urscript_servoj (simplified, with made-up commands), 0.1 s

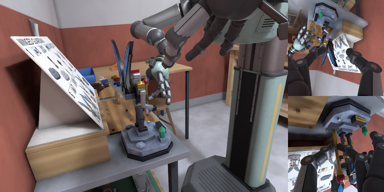R joints 72 32 -98 123 -33 -54 25, 504 56 119, 60 47 -65, -56 83 7, 0, tips 0 -10 144, 23 77 145, 0 8 146, -23 83 143. L joints 124 77 -115 95 -66 37 -37, 548 370 302, 26 -61 -75, 92 40 -1, 44, tips 0 32 145, 23 -103 129, 0 -30 147, -23 -102 129. Torso joints 747. Base. Camera 706 629 345, -29 -89 -34, -94 34 -8
right: servoj([1.2619, 0.5601, -1.7059, 2.1489, -0.5677, -0.9434, 0.4300])
right: rq_move(255)
right: set_thumb([0.000, -0.010, 0.144])
right: set_index([0.023, 0.077, 0.145])
right: set_middle([0.000, 0.008, 0.146])
right: set_ring([-0.023, 0.083, 0.143])
left: servoj([2.1645, 1.3377, -2.0047, 1.6648, -1.1440, 0.6529, -0.6395])
left: rq_move(167)
left: set_thumb([0.000, 0.032, 0.145])
left: set_index([0.023, -0.103, 0.129])
left: set_middle([0.000, -0.030, 0.147])
left: set_ring([-0.023, -0.102, 0.129])
set_torso([0.747])
set_base([0.000, 0.000, 0.0000])

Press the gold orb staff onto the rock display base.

right: servoj([1.2506, 0.4824, -1.6971, 2.0779, -0.5794, -0.9482, 0.4422])
right: set_thumb([0.000, 0.018, 0.127])
right: set_index([0.023, 0.078, 0.145])
right: set_middle([0.000, -0.032, 0.116])
right: set_ring([-0.023, 0.088, 0.140])
left: servoj([2.1641, 1.3399, -2.0040, 1.6701, -1.1418, 0.6503, -0.6367])
left: set_middle([0.000, -0.029, 0.146])
left: set_ring([-0.023, -0.102, 0.130])
set_torso([0.749])
set_base([0.000, 0.000, 0.0001])
